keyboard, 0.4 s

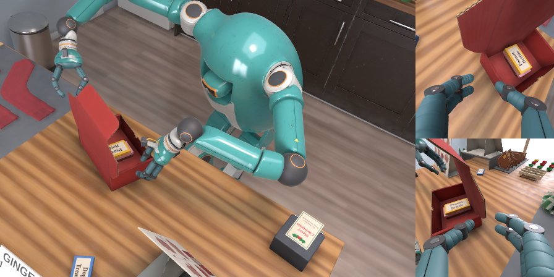R -358 957 1066, 16 56 -81, -98 0 -20, 36, tips 0 -27 145, 12 26 146, -12 26 146. L -79 986 793, -54 84 9, -3 -13 99, 37, tips 0 27 145, 12 -27 146, -12 -27 146. Base. Camera 1128, 9 72 68, 99 -12 0

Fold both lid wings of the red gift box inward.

R> a6 f2 s9 k1 e1 L> a23 r12 s25 e12 j10 x4 thumb 0 2 0 index 0 0 1 middle 0 0 1
